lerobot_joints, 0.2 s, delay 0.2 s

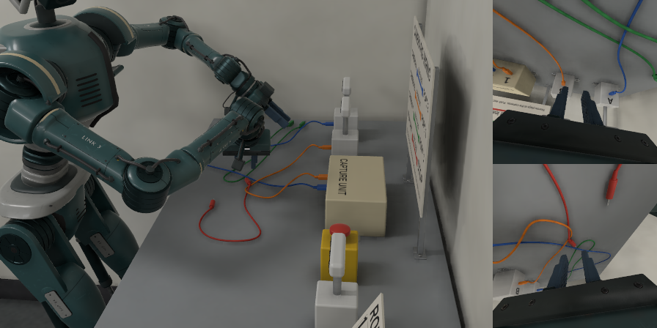R joints 61 14 -68 85 83 -75 -38, 440 83 934, -15 54 -83, -98 -19 5, 26. L joints 61 73 -78 121 33 -53 65, 510 310 957, 73 -1 -68, 1 100 0, 26. Torso joints 428. Base. Camera 704 -1265 1587, -17 89 -43, 98 17 -5
{"right_j1.pos": 60.8, "right_j2.pos": 14.0, "right_j3.pos": -67.6, "right_j4.pos": 85.5, "right_j5.pos": 83.0, "right_j6.pos": -75.1, "right_j7.pos": -37.7, "right_grip.pos": 24, "left_j1.pos": 60.8, "left_j2.pos": 72.9, "left_j3.pos": -77.9, "left_j4.pos": 120.8, "left_j5.pos": 32.6, "left_j6.pos": -53.4, "left_j7.pos": 65.0, "left_grip.pos": 24, "t1.pos": 427.7, "forward.pos": 0.0, "left.pos": 0.0, "turn_left.pos": 0.0}

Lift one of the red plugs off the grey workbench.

{"right_j1.pos": 57.2, "right_j2.pos": 7.3, "right_j3.pos": -69.2, "right_j4.pos": 74.8, "right_j5.pos": 82.8, "right_j6.pos": -70.6, "right_j7.pos": -54.0, "right_grip.pos": 24, "left_j1.pos": 59.7, "left_j2.pos": 85.8, "left_j3.pos": -76.9, "left_j4.pos": 120.0, "left_j5.pos": 41.8, "left_j6.pos": -42.3, "left_j7.pos": 55.6, "left_grip.pos": 24, "t1.pos": 427.7, "forward.pos": 0.1, "left.pos": 0.0, "turn_left.pos": 0.0}
